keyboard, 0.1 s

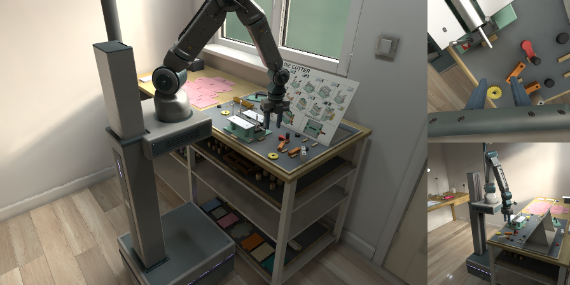R 242 617 1143, -1 100 0, 98 1 21, 39. Base. Camera 738, -1 52 85, 100 2 0

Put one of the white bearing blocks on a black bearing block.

> d17 s14 e4 x4
